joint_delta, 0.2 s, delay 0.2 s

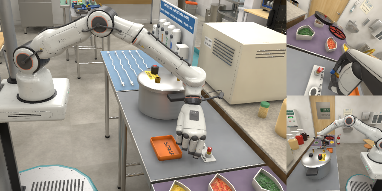R joints 18 54 69 -62 71 89, 696 -345 29, 1 1 -100, -23 -97 -1, 2, tips 24 48 155, 26 82 157, 9 62 96, -14 59 85, -31 57 77. Torso joints 521. Base. Camera 333 -1186 735, 15 87 -46, 99 -15 5

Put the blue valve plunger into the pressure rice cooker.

R495454506500550467498t500502499i500498499m500500500r500500500l500500500 B500500500
